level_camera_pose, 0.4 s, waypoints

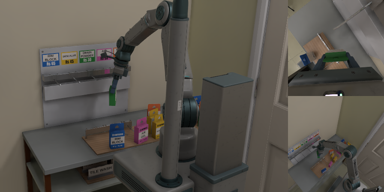R -127 594 1709, -25 97 0, 1 0 100, 63. Base. Camera 818, 1 34 94, 100 -3 0
R468648677475597500501500600063 B500500500

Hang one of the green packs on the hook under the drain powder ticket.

R456644675481597517569500572061
